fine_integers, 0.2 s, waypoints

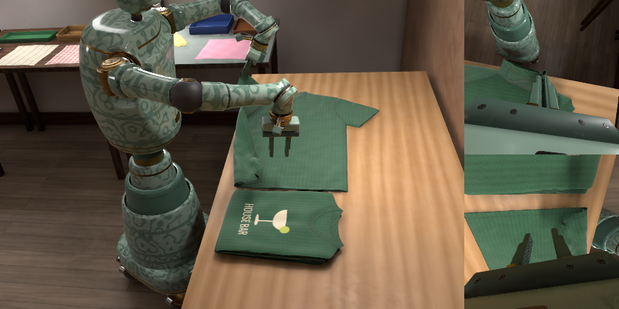R 561 -256 132, -9 0 -100, -98 -18 9, 38. L 380 245 180, -48 0 -88, 2 100 -1, 4. Base. Camera 706 -1519 993, -19 81 -56, 98 17 -10
56096,-25614,13214,23686,-19767,-1041,3756,38030,24537,17970,-267,-26372,46,401,0,0,0

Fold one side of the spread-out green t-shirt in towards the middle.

56187,-25612,13175,23686,-19767,-1042,3755,37208,24602,17570,-223,-26371,35,622,-75,-51,-5
